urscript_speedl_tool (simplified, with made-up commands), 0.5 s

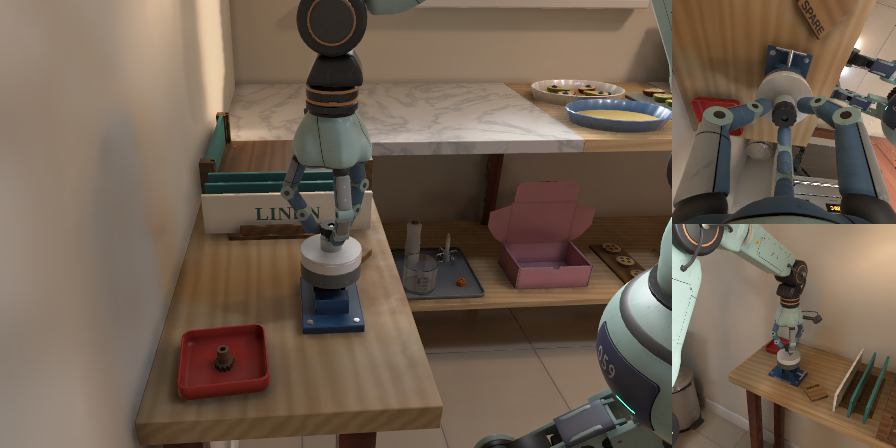R -1 329 618, 0 100 0, 97 0 -23, 35, tips 0 -25 147, 23 13 147, -22 13 147. Base. Camera 456, 1 47 88, 100 -1 0

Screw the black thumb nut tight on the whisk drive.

speedl(in_tool([0.000, 0.000, 0.002, 0.00, 0.00, 0.05]), a=5)
rq_move(235)
set_thumb([0.000, 0.009, -0.001])
set_index([-0.018, -0.009, -0.001])
set_middle([0.015, -0.009, -0.002])
set_base([0.000, 0.000, 0.000])
